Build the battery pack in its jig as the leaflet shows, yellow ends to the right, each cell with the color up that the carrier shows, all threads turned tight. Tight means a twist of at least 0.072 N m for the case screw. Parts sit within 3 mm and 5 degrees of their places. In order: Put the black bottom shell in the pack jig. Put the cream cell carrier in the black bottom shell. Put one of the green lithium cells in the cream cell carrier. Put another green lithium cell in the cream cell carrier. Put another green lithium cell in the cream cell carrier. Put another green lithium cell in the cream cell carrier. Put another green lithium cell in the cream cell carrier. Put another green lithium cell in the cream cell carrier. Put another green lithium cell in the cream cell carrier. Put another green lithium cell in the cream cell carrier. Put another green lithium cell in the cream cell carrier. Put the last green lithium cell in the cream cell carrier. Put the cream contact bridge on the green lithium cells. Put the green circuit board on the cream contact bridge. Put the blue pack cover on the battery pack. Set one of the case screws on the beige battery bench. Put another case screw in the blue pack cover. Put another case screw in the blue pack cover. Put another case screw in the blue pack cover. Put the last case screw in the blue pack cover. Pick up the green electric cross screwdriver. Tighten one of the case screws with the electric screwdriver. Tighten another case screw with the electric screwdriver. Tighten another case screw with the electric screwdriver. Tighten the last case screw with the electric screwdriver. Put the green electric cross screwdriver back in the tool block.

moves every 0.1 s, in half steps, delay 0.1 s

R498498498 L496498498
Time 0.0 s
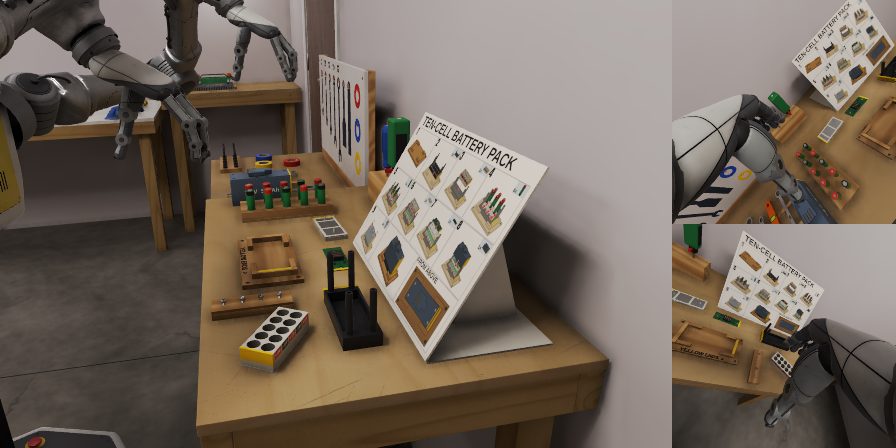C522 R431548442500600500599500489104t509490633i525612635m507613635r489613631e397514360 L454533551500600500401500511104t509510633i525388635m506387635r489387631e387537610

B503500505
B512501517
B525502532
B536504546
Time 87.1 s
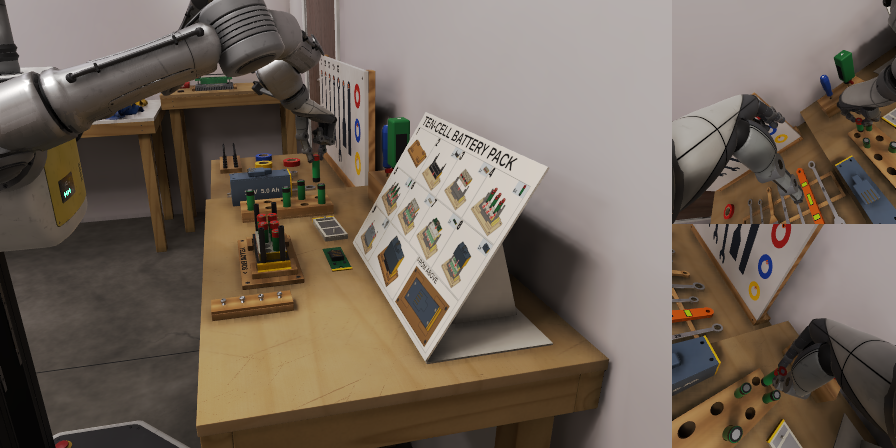C522 R481577559500600501576499564004t516536634i517564635m507548571r489545562e459503455 L457533598500600499402500478104t509510633i525388635m506387635r489387631e375537633

R475466395500516502500t502517494m500501497r500501499
R475484389498518502500t502517494r500501499
R475494389498518502500t502517494
R473496389498518502500t502516495
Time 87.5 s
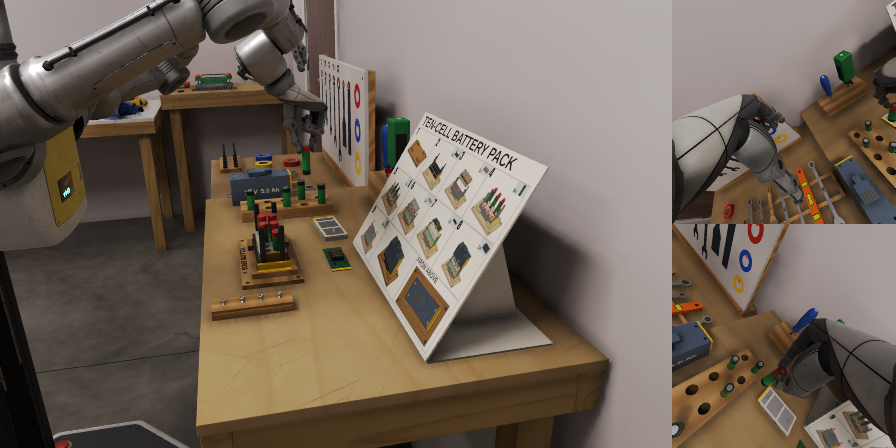C522 R476571538501600501583499555004t516536634i517564635m507549568r489546560e459493438 L457533598500600499402500478104t509510633i525388635m506387635r489387631e374537633

R473496389498518500500t502516495
R473496387498518500500t502516495e485472423
R475496387498518502500t502517495e481476423
R473496387498518502500t502517495
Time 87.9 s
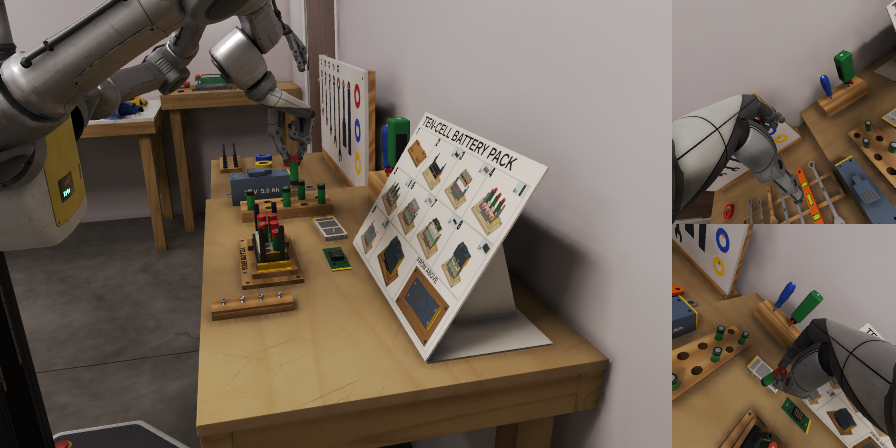C522 R471570518501600501589498546004t516536634i517564635m507549568r489546560e457488425 L457533598500600499402500478104t509510633i525388635m506387635r489387631e374537633

R473498389498518502500t502517495
R473498389498518502500t502517494
R475498389498520502500t502517494
R475498389498520500500t502517494e466492416
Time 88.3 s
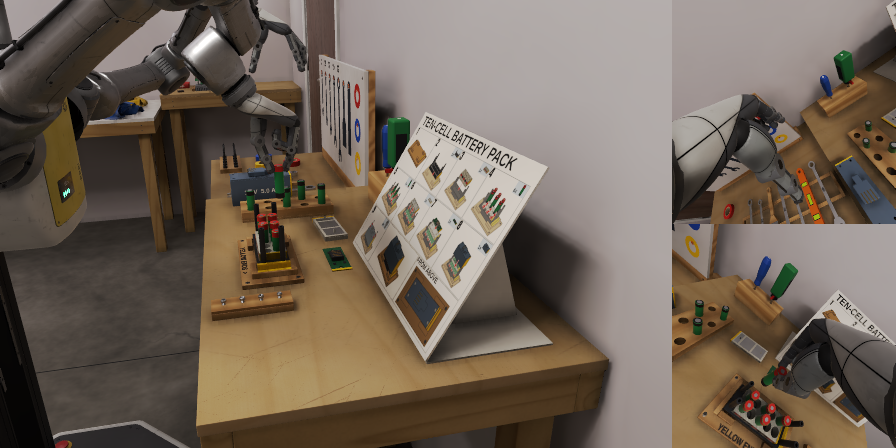C522 R465570493500600501595499532004t516536634i517564635m507549568r489546560e450484402 L457533598500600499402500478104t509510633i525388635m506387635r489387631e374537633

R476504405498516500500t502516495
R481512427498512502500t502516495
R490530456t502516495
R497552480t502517495
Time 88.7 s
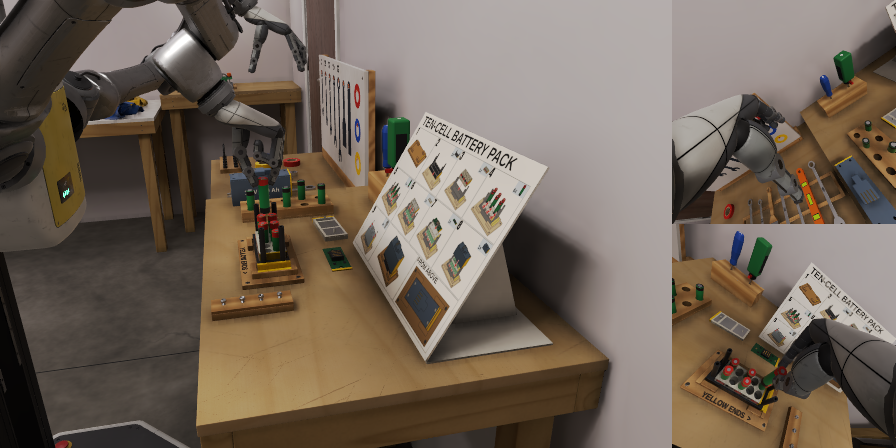C522 R461571475500600502598499522004t516536634i517564635m507549568r489546560e446485390 L457533598500600500402500478104t509510633i525388635m506387635r489387631e374537633

R498564494t502517495
R498564498t502517495e531526531
R496548498t502517494e525520527
R496522498t502517494e513512515
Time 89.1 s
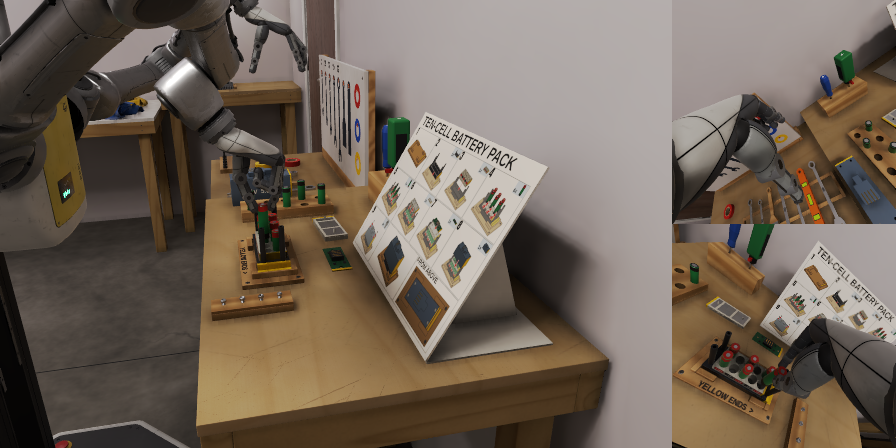C522 R461584474500600501598500522004t516536634i517564635m507549568r489546560e451490394 L457534598500600500402500478104t509510633i525388635m506387635r489387631e374537633

Rt502517494e504506504
Rt502516495
Rt502516495
R500502498498502498500t502516495
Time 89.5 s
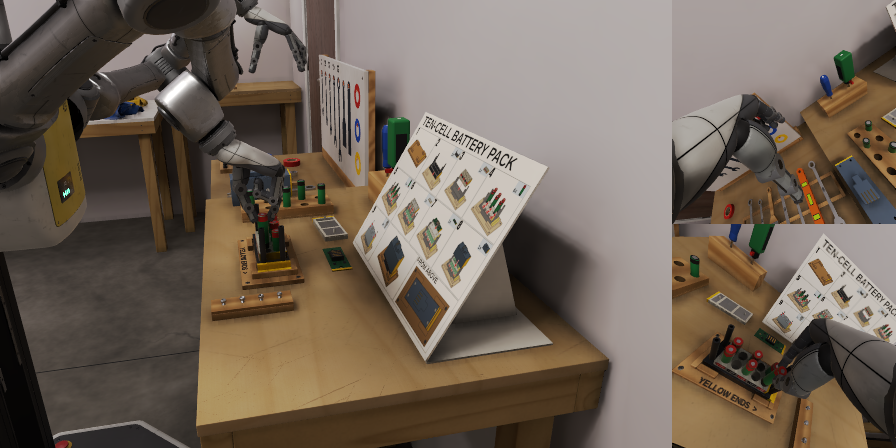C522 R461586474500600501598500522004t516536634i517564636m507549568r489546560e452491395 L457533598500600500402500478104t509510633i525388635m506387635r489387631e374537633

R500508496498502496500t502517495
R498514496498500496500t502517495
R498522498t502517494
R498520498t502517494
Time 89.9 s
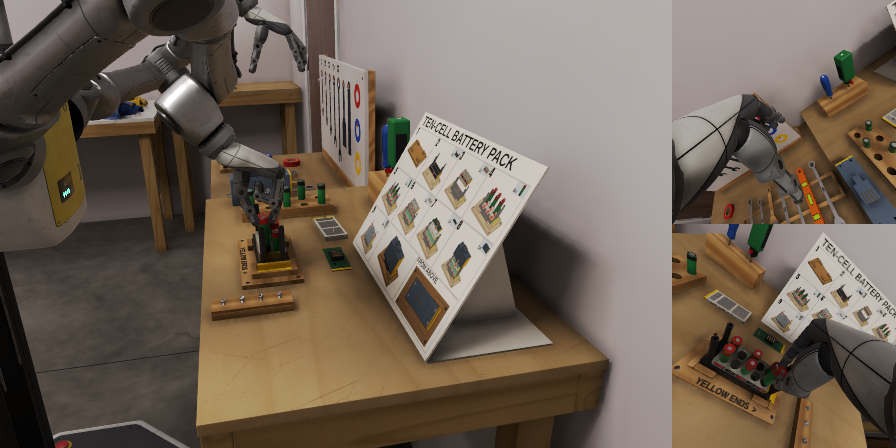C522 R461588474502600499598498522004t516536634i517564635m507549568r489546560e454492397 L457533598500600500402500478104t509510633i525388635m506387635r489387631e374537633

Rt502517494
Rt502516495
Rt502517495
Rt502517495
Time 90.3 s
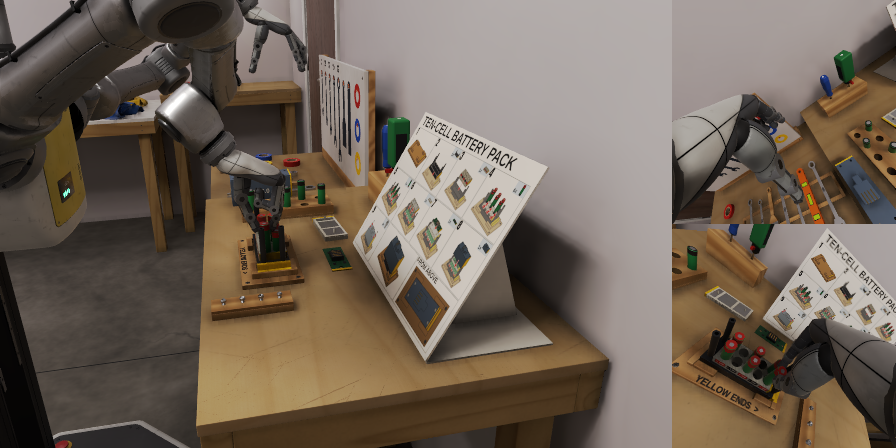C522 R462590474502600499598498522004t516536634i517564636m507549568r489546560e454493398 L457533598500600500402500478104t509510633i525388635m506387635r489387631e374537633

R498500498t501509497i501491497
Rt500500499i500500501
Rt500499500i500501500
hold
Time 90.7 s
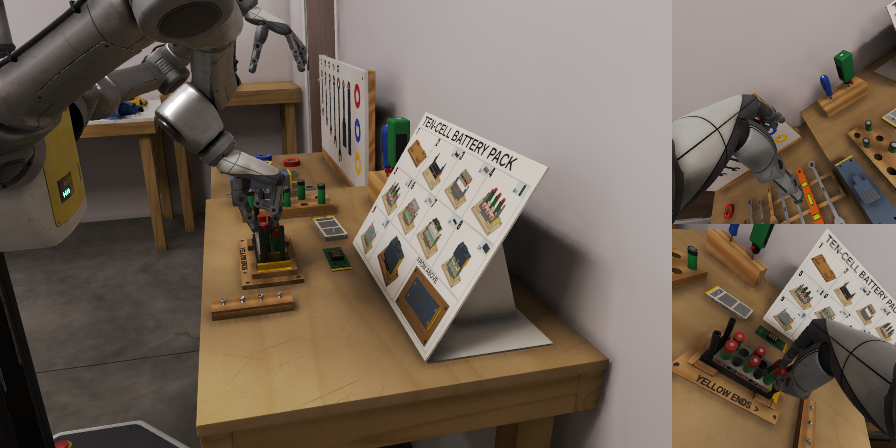C522 R461590474502600499598498522006t516534634i517565636m507549568r489546560e454493398 L457533598500600500402500478104t509510633i525388635m506387635r489387631e374537633

Rt500501500i500501499
Rt500500499i500502500
Rt499496500i499506500m500500501r500500501
Rt499495500i499508500m500500502r500498505
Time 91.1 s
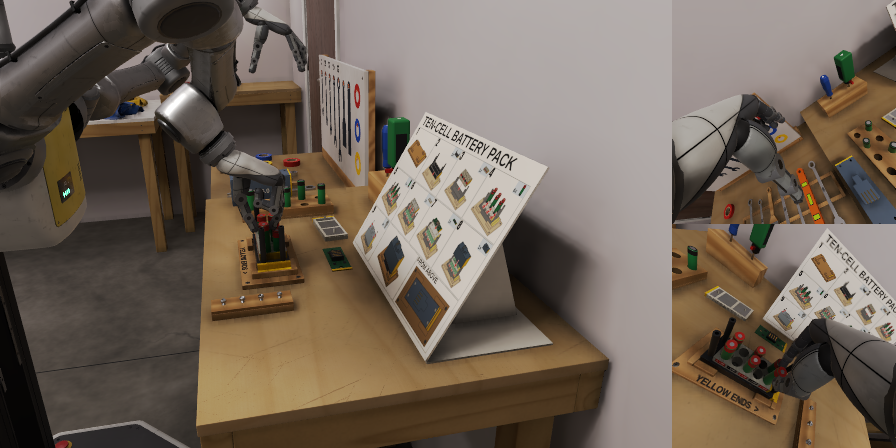C522 R461590474502600499598498522009t516533634i517567635m507549568r489546560e454493398 L457533598500600500402500478104t509510633i525388635m506387635r489387631e374537633

Ri499508500m500499508r500497507
Rt500499500i499506500m500499505r500497507
R498488498m499499508r500499506
R498470500m499500506r500500504
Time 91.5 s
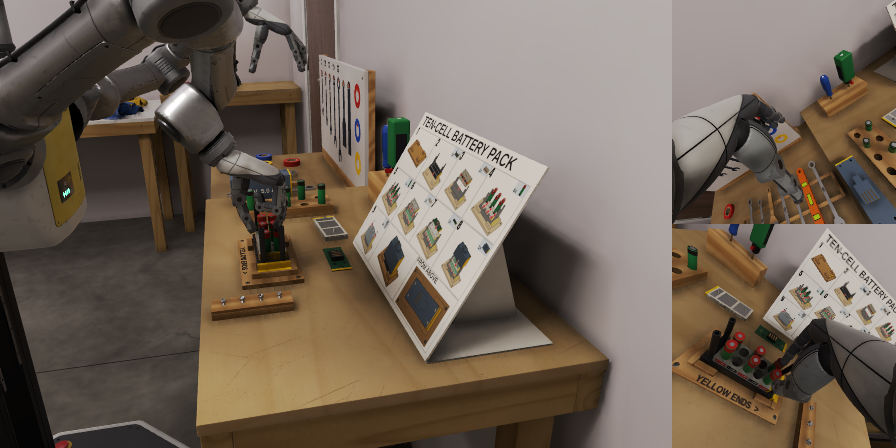C522 R461590474502600499598498522016t515529634i516575635m507547575r489543568e454493398 L457533598500600500402500478104t509510633i525388635m506387635r489387631e374537633

R493460518500498500500i500498500r500500503
R486466545500494500500i500496500
R479476575500488500500
R476484597500486500500m500500501e518488591
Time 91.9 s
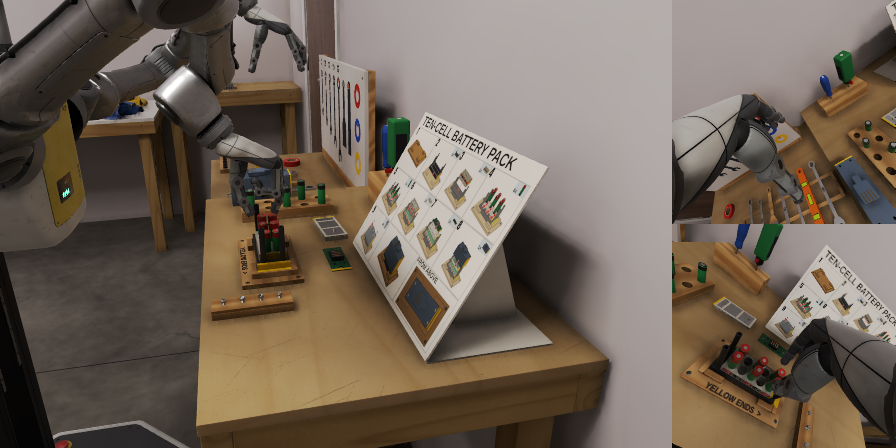C522 R460584480502600499597498524015t515529634i516574635m507547579r489543571e453490400 L457533598500600500402500478104t509510633i525388635m506387635r489387631e374537633

R473490607502486502500e513490603
R469496609502484502500i500499500
R469500607502484500500
R469506605502484500500
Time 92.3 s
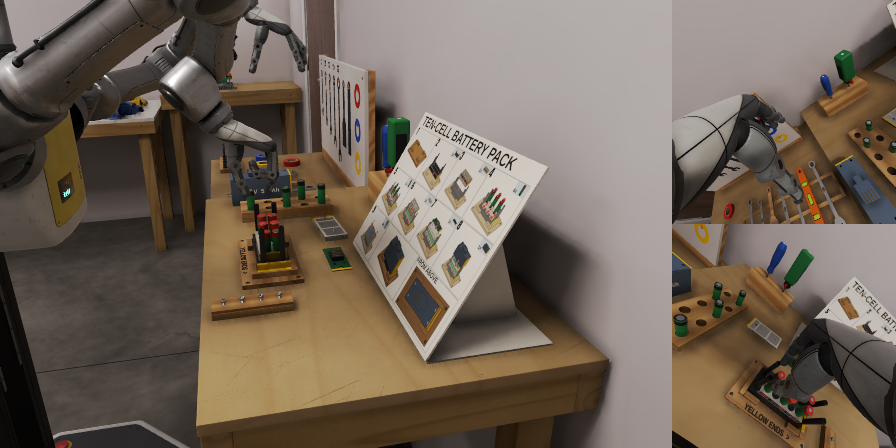C522 R454582506501600499593499536014t515529634i516572635m507547580r489543571e456488427 L457533598500600500402500478104t509510633i525388635m506387635r489387631e375537633

R469514605502484500500
R471520607502484502500e502524598
R471524605504484502500
R473528603504484500500
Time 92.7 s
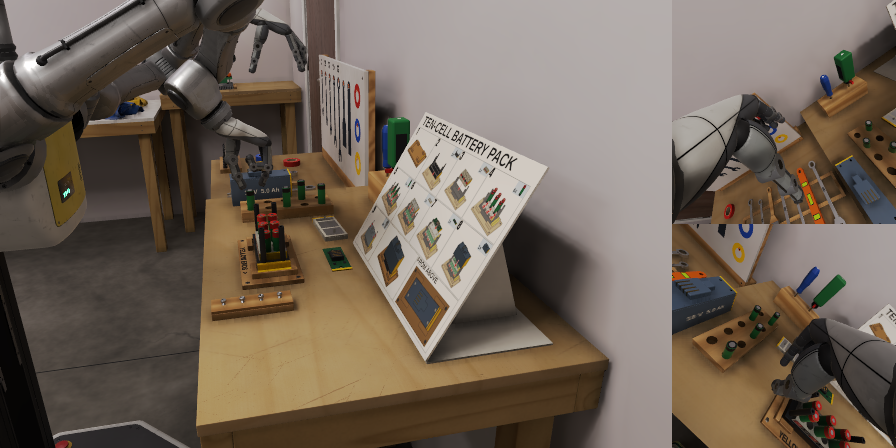C522 R448586528500600499589500546014t515529634i516572635m507547580r489543571e456492448 L457533598500600500402500478104t509510633i525388635m506387635r489387631e375537633

R474528591502486500500
R479522575502490500500
R486514549504492500500
R495506522
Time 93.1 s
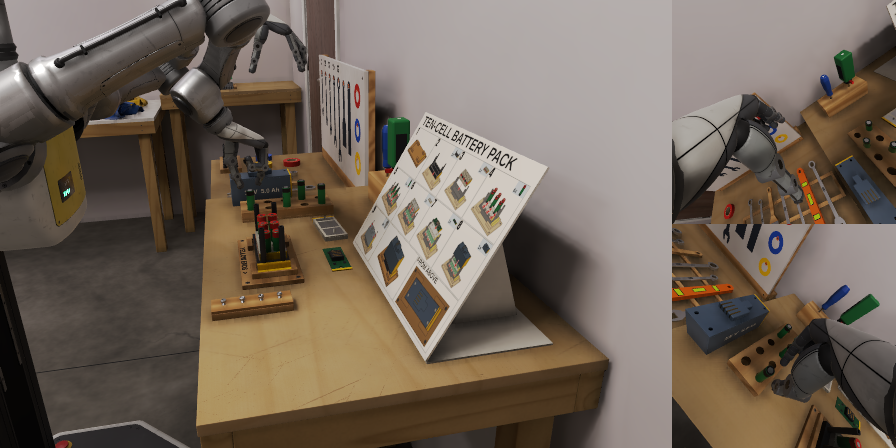C522 R443591544500600499585501553014t515529634i516572635m507547580r489543571e455497460 L457533598500600500402500478104t509510633i525388635m506387635r489387631e375537633

hold
R500498496
hold
R498506498
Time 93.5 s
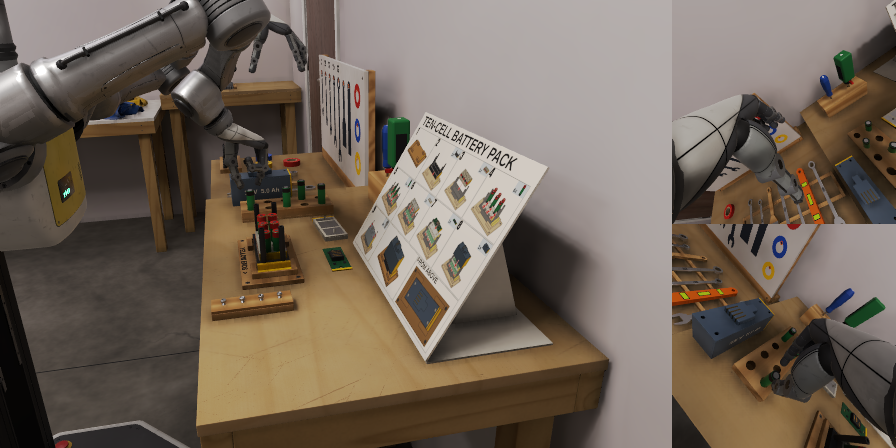C522 R443591545500600500584500554014t515529634i516572635m507547580r489543571e455499462 L457533598500600500402500478104t509510633i525388635m506387635r489387631e375537633

R500520498
R500526496
R498524496
R498516498
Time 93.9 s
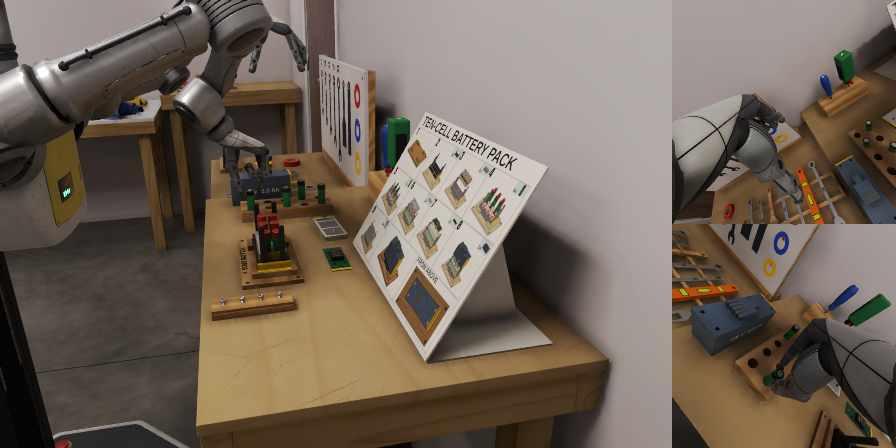C522 R443596545500600500584500554014t515529634i516572635m507547580r489543571e455501463 L457533598500600500402500478104t509510633i525388635m506387635r489387631e375537633

R498508498
hold
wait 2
Rt500503500i500496500
Rt501505500i500495500
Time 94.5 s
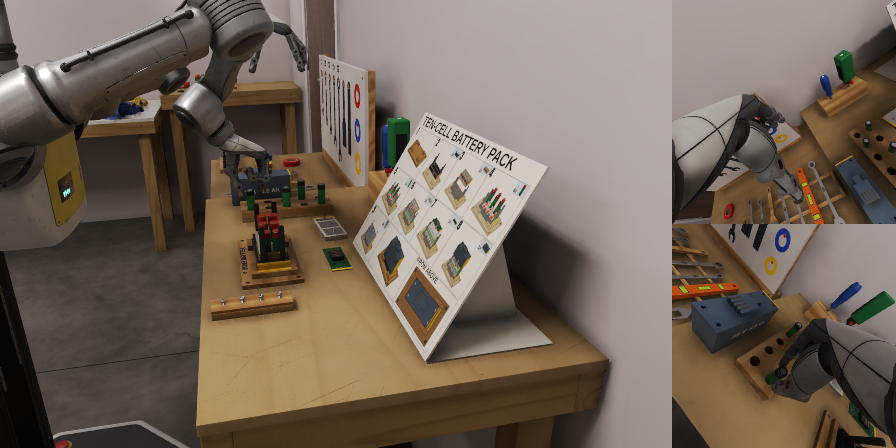C522 R443597545500600501584500554014t515530634i516572635m507547580r489543571e456503464 L457533598500600500402500478104t509510633i525388635m506387635r489387631e375537633

Ri500495500
Rt501504500i501495500
Rt501504500i501495500
Rt500499500i500497500
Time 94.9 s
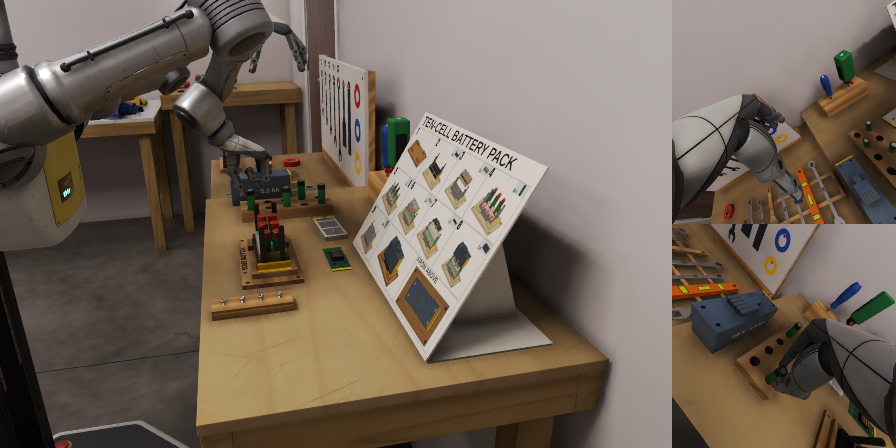C522 R443597545500600500584500554007t516534634i517567636m507547580r489543571e456503464 L457533598500600500402500478104t509510633i525388635m506387635r489387631e375537633

Rt500506498i500493498m500500499r500500499
Rt501512496i502488495m500500496r500500497
Rt502518494i503484494
Rt502517494r500500497
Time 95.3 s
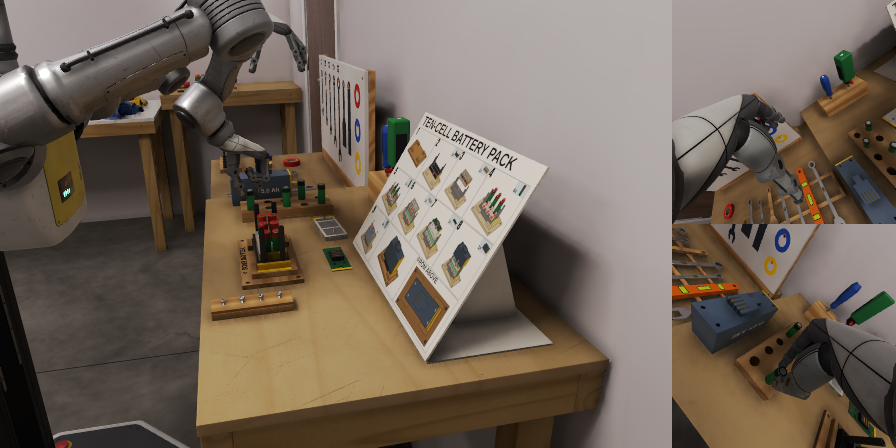C522 R443597545500600501584500554005t516535634i517564635m507547578r489543569e456503464 L457533598500600500402500478104t509510633i525388635m506387635r489387631e375537633

R498494498t501517495m500500497r500500497
R498490498t501517495m500500497r500500497
R498480498t501516495i502484494m500500497r500501497
R498468498t501516495m500500497r500501497
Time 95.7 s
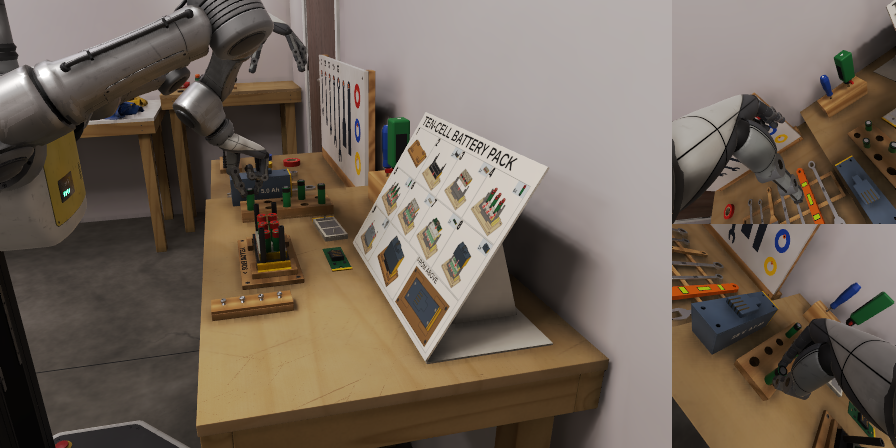C522 R443597545500600500584500554004t516536634i517564635m507547575r489543566e455502464 L457533598500600500402500478104t509510633i525388635m506387635r489387631e375537633

R500456490500502500500t501516495m500500497r500501497
R505444478500504500500t502516495m500500497r500501497
R512440462500506500500t502516495m500500497
R516446449500508500500t502516495m500500497r500501498
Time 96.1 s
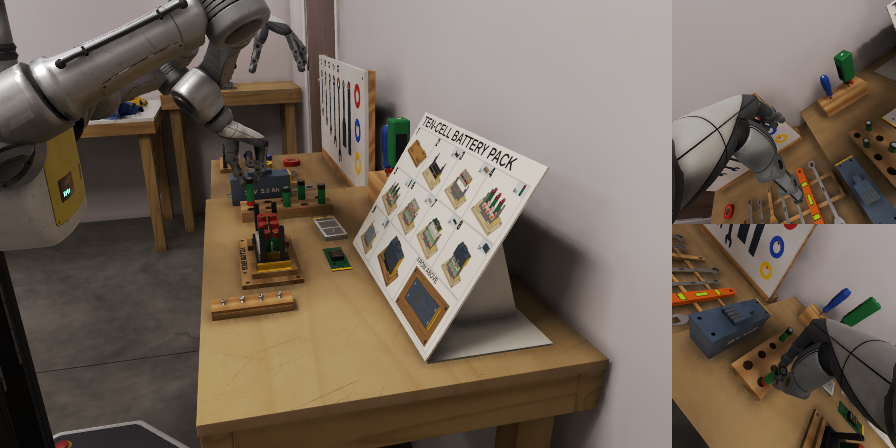C522 R444588544500600501585500553004t516536634i517564635m507548571r489544562e455497460 L457533598500600500402500478104t509510633i525388635m506387635r489387631e375537633

R519454443500510500500t502516495m500501497r500502499e498466446
R518464445500510500500t502516495
R521468439498512500500t502516495
R528466421498516500500t502516495
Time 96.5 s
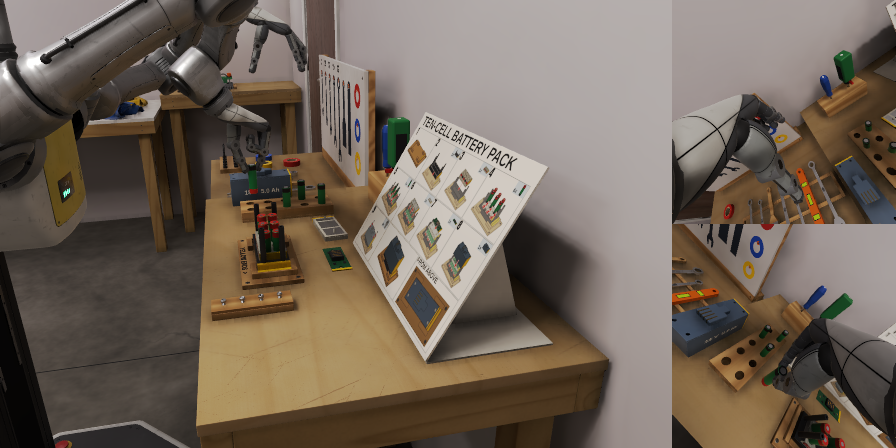C522 R449578532500600501589499546005t516536634i517564635m507548568r489547561e455488445 L457533598500600500402500478104t509510633i525388635m506387635r489387631e375537633

R532464405500518500500t502516495
R535468397500518500500t502516495
R535476399498518500500t502516495
R534484405498518500500t502516495e492492414
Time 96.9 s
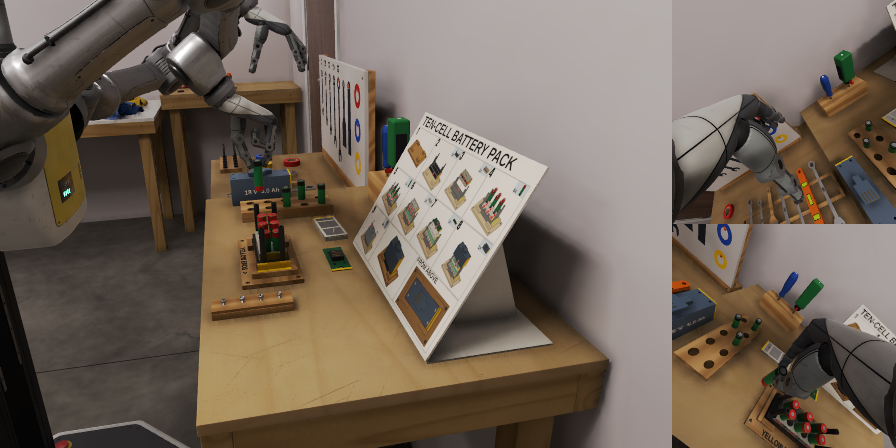C522 R454572515500600501593499536005t516536634i517564635m507549568r489547561e455485430 L457533598500600499402500478104t509510633i525388635m506387635r489387631e375537633

R530490419498514500500t502516495e491496426
R523496435498512500500t502516495e495502442
R518504447498510500500t502516495e498508456
R516514453500508500500t502516495e500512464
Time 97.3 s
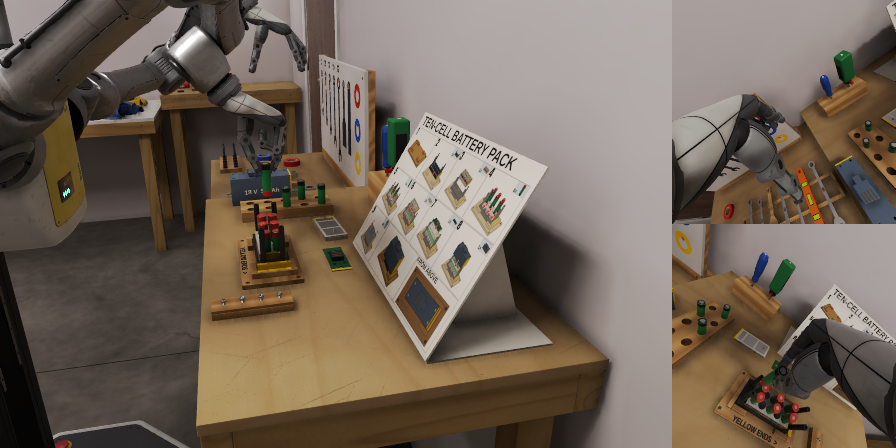C522 R461570498500600501597499526005t516536634i517564635m507549568r489547561e453484413 L457533598500600499402500478104t509510633i525388635m506387635r489387631e374537633

R512530464500506500500t502516495
R505550480t502516495
R500562494t502516495
R498564498t502516495
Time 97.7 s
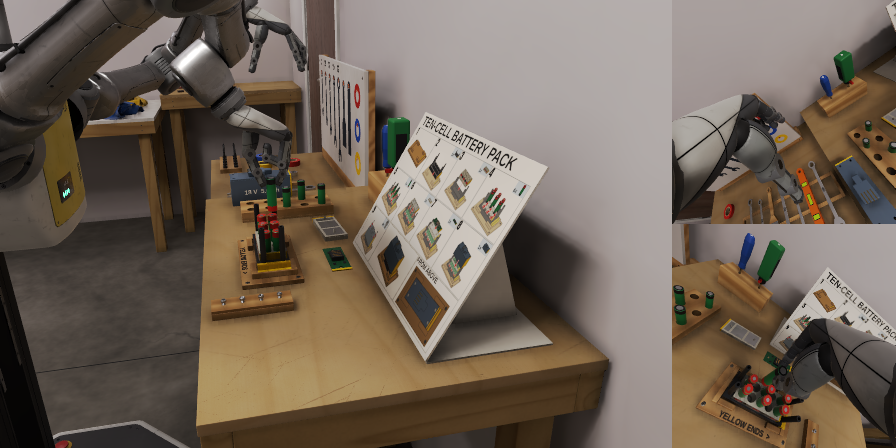C522 R464578491500600501598500522005t516536634i517564635m507549568r489547561e456489410 L457533598500600500402500478104t509510633i525388635m506387635r489387631e374537633

R496548498t502516495
R496522498t502516495
Rt502516495
Rt502516495
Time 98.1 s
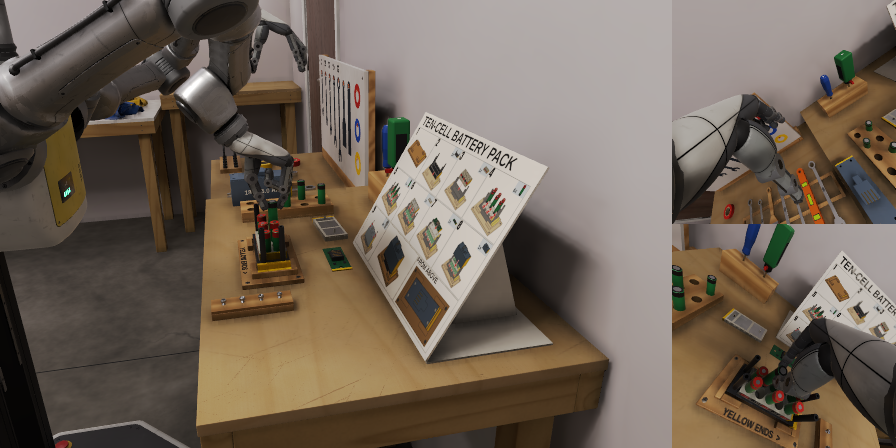C522 R464586491500600500598500522005t516536634i517564635m507549568r489547561e458493412 L457534598500600500402500478104t509510633i525388635m506387635r489387631e374537633

R498498498t502516495
R500506496t502516495
R498518496502500498500t502516495
R498530496t502516495
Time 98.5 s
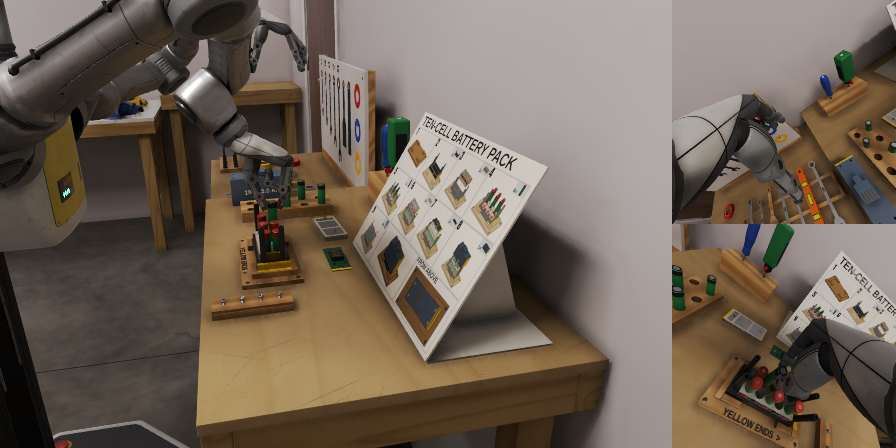C522 R464587491500600500598500522005t516536634i517564635m507549568r489547561e458493412 L457533598500600500402500478104t509510633i525388635m506387635r489387631e374537633

R498538496t502516495
R498534496502500500500t502516495e511520515
R496518498t502516495e506510508
Rt502516495
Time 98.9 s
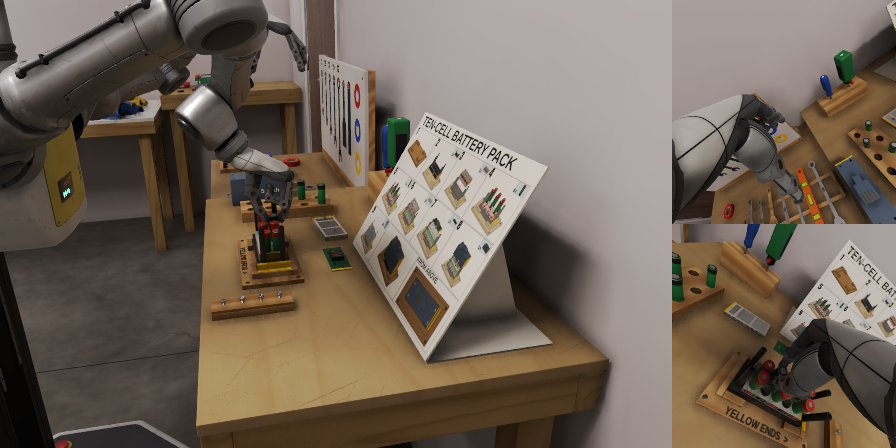C522 R464594491501600502598499522005t516536634i517564635m507549568r489547561e461498414 L457533598500600500402500478104t509510633i525388635m506387635r489387631e374537633

Rt502516495
Rt502516495
Rt500508498i501492498
Rt500499500i500499500
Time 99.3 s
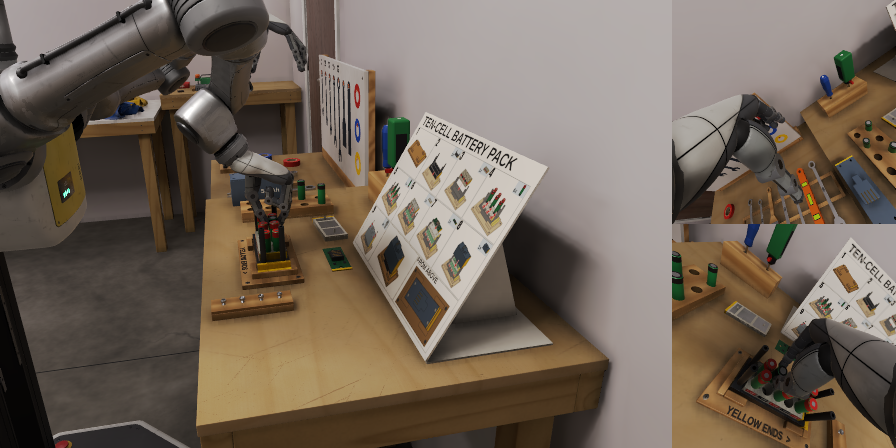C522 R463595491501600502598499522005t516535634i517564635m507549568r489547561e461498415 L457533598500600500402500478104t509510633i525388635m506387635r489387631e374537633

Ri500501500
hold
Rt500500499i500501500
Rt500499500i500501500
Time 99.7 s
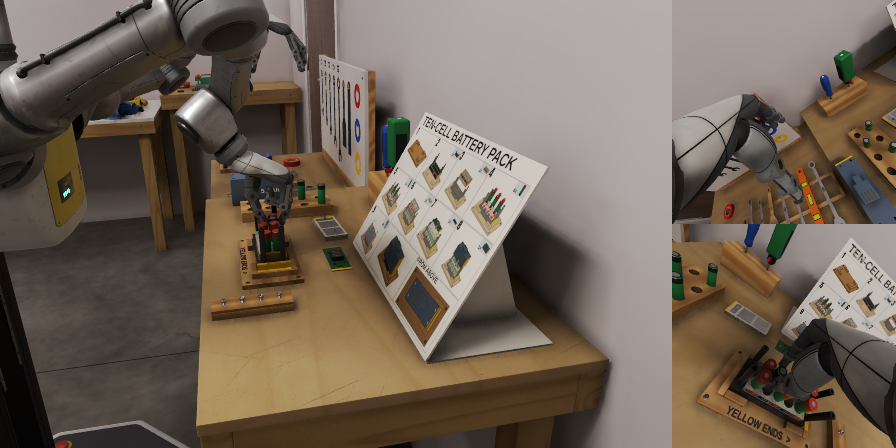C522 R463595491501600502598499522008t516534634i517566636m507549568r489547561e461498415 L457533598500600500402500478104t509510633i525388635m506387635r489387631e374537633

Rt499496500i499504500
hold
Rt500498500m500500501r500499501
Rt500499500i500502500m500499505r500498505
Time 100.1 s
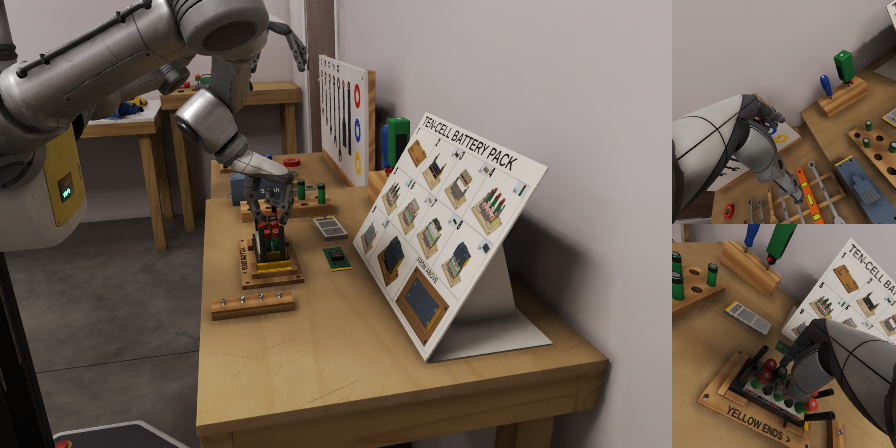C522 R463595491501600502598499522013t515530634i516570636m507549567r489547561e461498415 L457533598500600500402500478104t509510633i525388635m506387635r489387631e374537633

R498488498r500499506
R498470498m500499508r500499506
R500456510500498500500m500500505r500499505
R499450532500494500500r500498504
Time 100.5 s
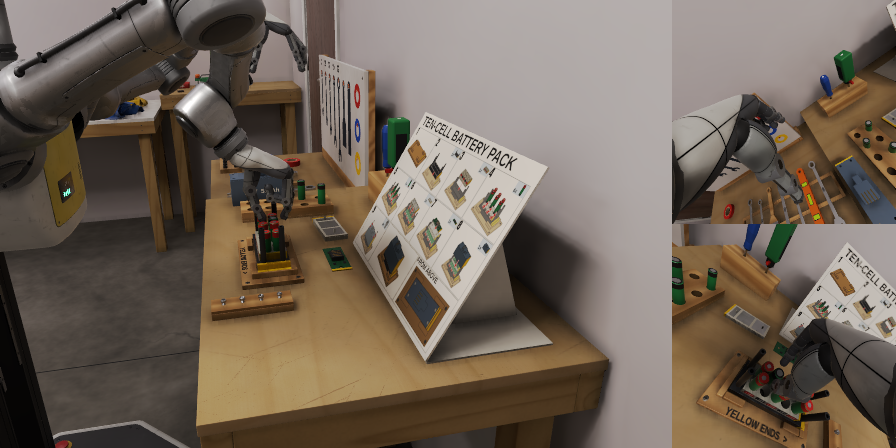C522 R463590492501600502598499522013t515530634i516572636m507547575r489545568e459495414 L457533598500600500402500478104t509510633i525388635m506387635r489387631e374537633

R500456550500492500500m500500502r500499503
R500472556500490500500m500500502
R499486560500490500500m500500502r500500501
R499490566500488500500m500500502
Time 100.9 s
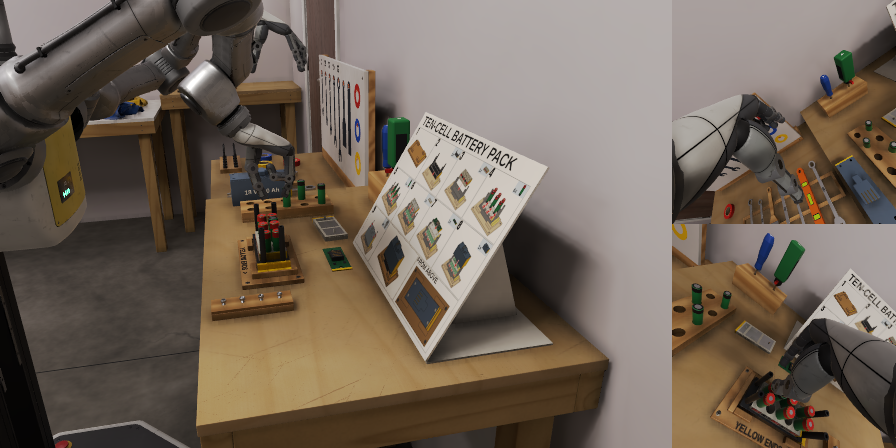C522 R463583504501600501596499528013t515530634i516572636m507547577r489544571e459492421 L457533598500600500402500478104t509510633i525388635m506387635r489387631e374537633

R499494578500486500500m500500502e503504566
R500502592500484500500m499500502
R499510602500482500500
R499516604500482500500
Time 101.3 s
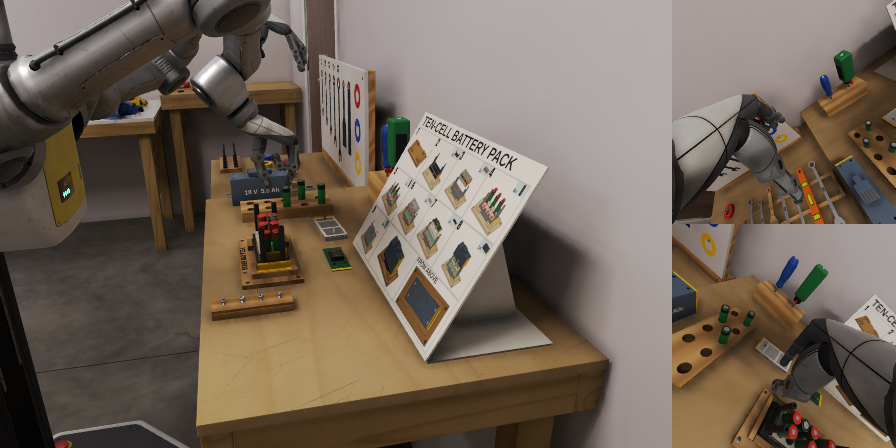C522 R464584523500600500592500539013t515530634i516572636m507547579r489543571e459494436 L457533598500600500402500478104t509510633i525388635m506387635r489387631e374537633

R499522602502482500500m500500501
R500528598502482498500
R498528586502484498500
R497524572502488500500
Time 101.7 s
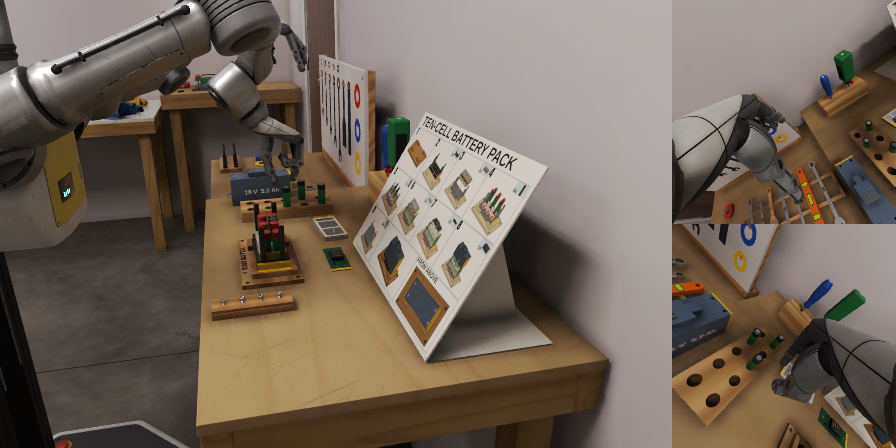C522 R464588541500600499587500549013t515530634i516572636m507547580r489543571e460500449 L457533598500600500402500478104t509510633i525388635m506387635r489387631e375537633

R498516546502492500500
R499508520
hold
hold
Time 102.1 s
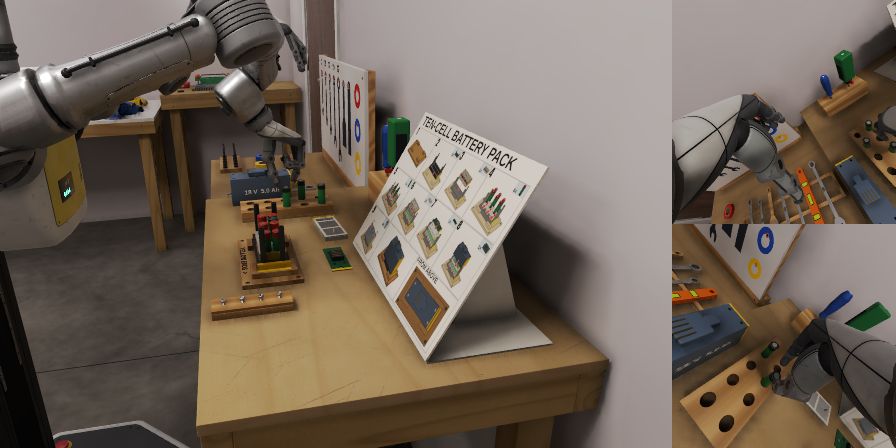C522 R464592550500600499585501553013t515530634i516572636m507547580r489543571e459505458 L457533598500600500402500478104t509510633i525388635m506387635r489387631e375537633

hold
R498512496
R498526496
R498528498
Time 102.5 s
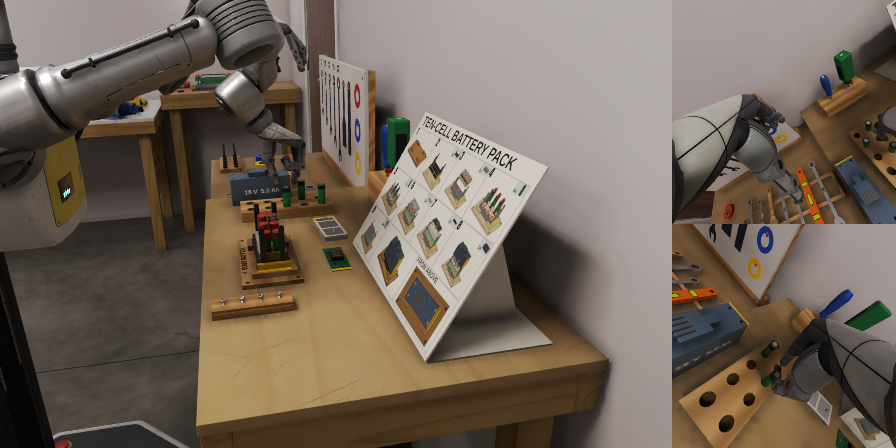C522 R464594550500600500585500553013t515530634i516572636m507547580r489543571e460507458 L457533598500600500402500478104t509510633i525388635m506387635r489387631e375537633

R498522498
hold
hold
R498498498
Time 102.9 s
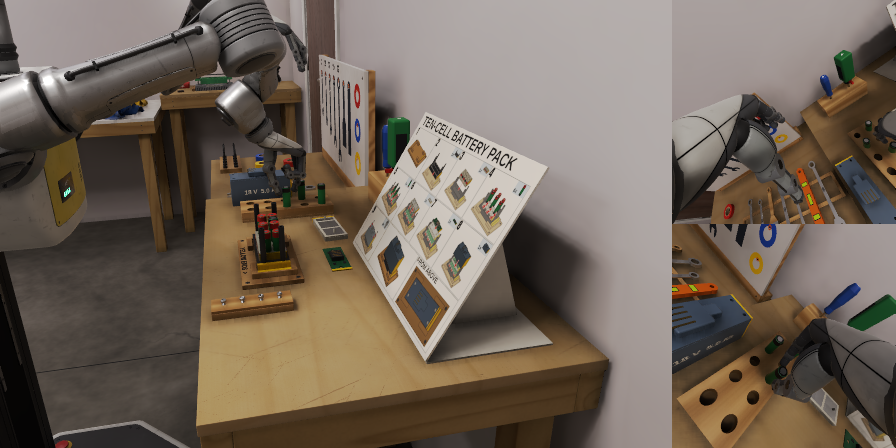C522 R464597550500600500585500553013t515530634i516572636m507547580r489543571e460509459 L457533598500600500402500478104t509510633i525388635m506387635r489387631e375537633

hold
Rt500501500i500498500
Rt500504500i500494500
hold
Rt500504501i500494500
Rt501503500i501495500
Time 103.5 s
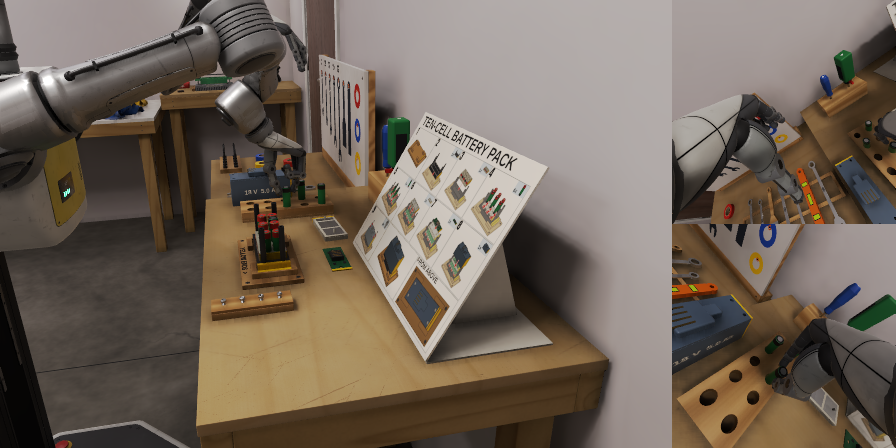C522 R464597550500600500585500553008t516533634i517567636m507547580r489543571e460509459 L457533598500600500402500478104t509510633i525388635m506387635r489387631e375537633

Rt500504500i500498500
Rt500506498i501493498m500500499
Rt501512496i502487495m500500497r500500497
Rt501516494i503483493m500500496
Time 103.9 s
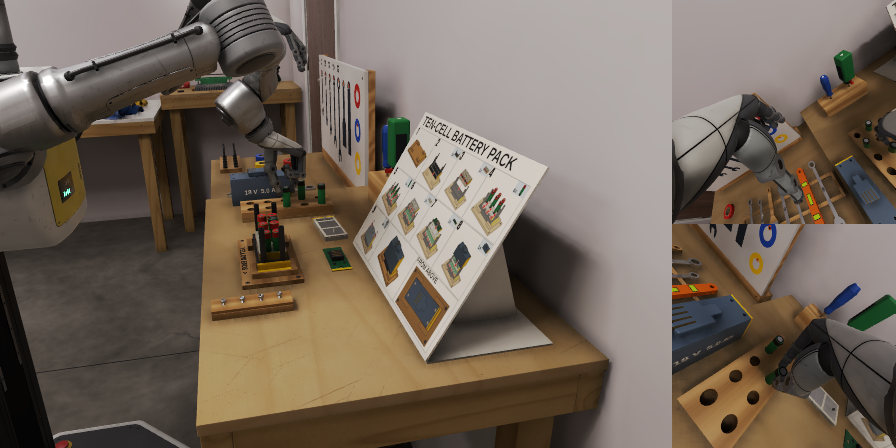C522 R464597550500600500585500553005t516534634i517565636m507547580r489543571e460509459 L457533598500600500402500478104t509510633i525388635m506387635r489387631e375537633

R498494496t502516495i503484494r500500497
R498486496t502518494i503484494m500500497r500500497
R498472498t502518494m500500497r500500497
R498460496t502518494m500500497r500500497
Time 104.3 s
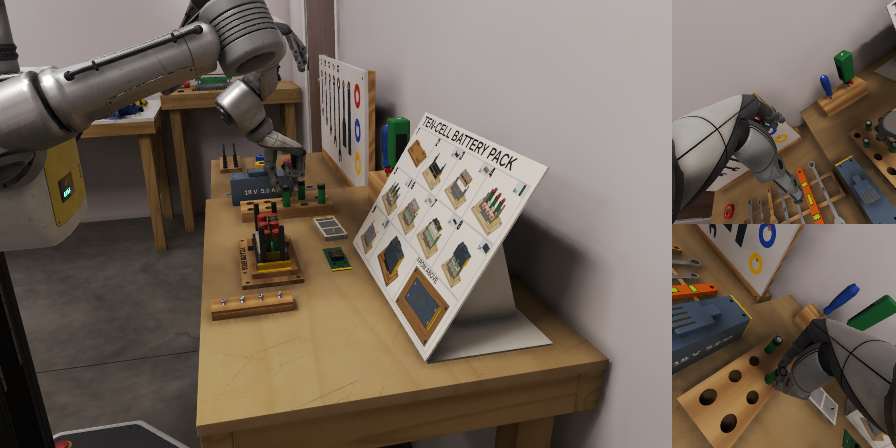C522 R464596550500600500585500553004t516535634i518563635m507547576r489543567e460507458 L457533598500600500402500478104t509510633i525388635m506387635r489387631e375537633

R499446482t502518494m500500497r500501497
R500438462500504500500t502517494m500500497r500501497
R501436434500510500500t502517494m500500497r500501497e497450442
R502438410500514500500t502517495m500500497
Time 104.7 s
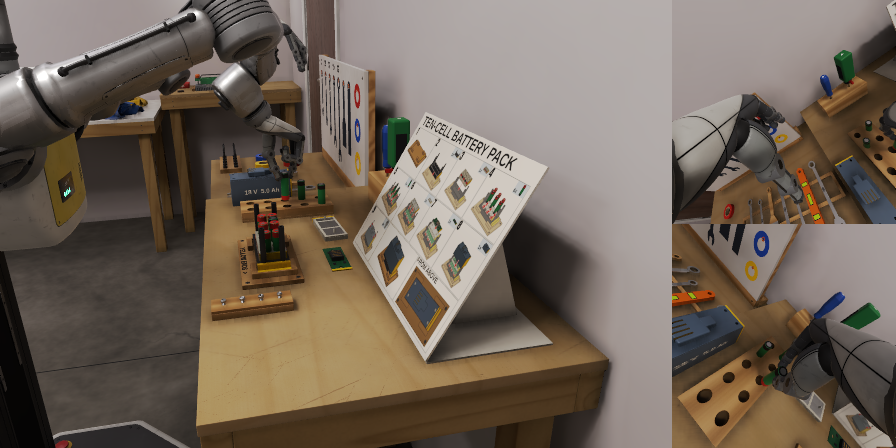C522 R464585545500600500586500552004t516535634i518563635m507547572r489544563e459499450 L457533598500600499402500478104t509510633i525388635m506387635r489387631e375537633

R501446396500514500500t502517495m500500497r500501498
R501452392500514500500
R503458390498516500500t502518494m500501498r500502499
R503464388498516502500
